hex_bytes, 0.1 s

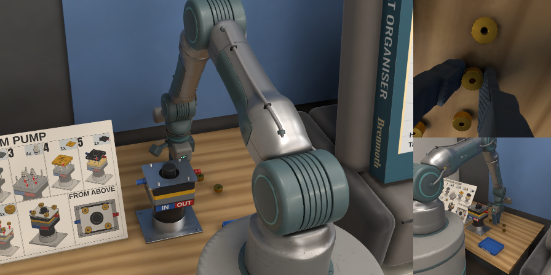R -34 1073 1268, 0 100 0, -32 0 95, 22. Base. Camera 1086, 3 59 81, 100 -5 0

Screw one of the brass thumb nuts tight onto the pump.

8047FF7D78018007F2CA5800800800
